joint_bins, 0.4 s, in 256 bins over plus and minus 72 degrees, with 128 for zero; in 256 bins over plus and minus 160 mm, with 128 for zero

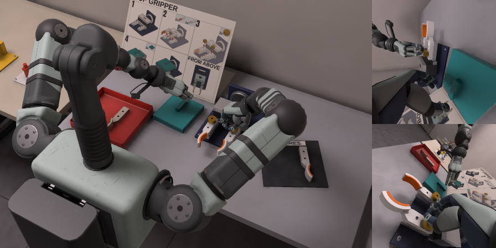R joints 125 28 28 93 2 -32 -83, 529 -124 82, -1 0 -100, 26 97 0, 6, tips 22 36 100, 21 51 104, 4 58 105, -8 35 48. L joints 123 26 29 100 -5 -4 -114, 581 91 84, 58 0 -81, 0 100 0, 47, tips 13 -9 104, 20 -69 105, 6 -69 105, -9 -34 55. Torso joints 723. Base. Camera -416 -481 1173, 60 33 -73, 48 -88 -1

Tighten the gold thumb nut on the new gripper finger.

128 128 128 128 128 128 128 167 121 111 127 128 137 129 128 133 128 128 127 133 128 128 128 128 128 128 128 149 128 128 128 128 128 128 128 128 128 128 128 128 128 128 128 128
